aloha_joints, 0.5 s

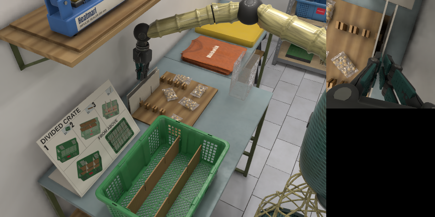R joints 96 18 64 54 117 70 -60, 989 -101 157, 0 14 -99, 100 0 0, 7. Torso joints 712. Camera 234 889 1134, 39 -60 -70, -85 -52 -2
[1.683, 0.313, 1.118, 0.941, 2.039, 1.229, -1.049, 0.07, 0.712]

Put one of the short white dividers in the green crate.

[1.659, 0.306, 1.094, 0.934, 2.046, 1.193, -1.057, 0.08, 0.712]
